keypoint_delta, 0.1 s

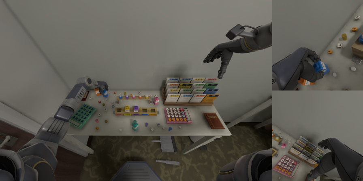R 342 259 371, 0 100 0, 0 0 100, 96, tips 15 -12 123, 21 106 124, 4 106 125, -13 107 122, -28 104 102. L -269 634 555, 1 100 0, -35 0 -94, 30, tips 15 -23 125, 24 -68 126, 7 -67 126, -10 -40 66, -21 -39 59. Base. Head 0 48. Camera 694, 0 74 67, 100 0 0

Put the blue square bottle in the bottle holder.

R500500500 L500490500507499517495499484t502480495i499509497m499509496r500500497l500500497 B500500500 E500500
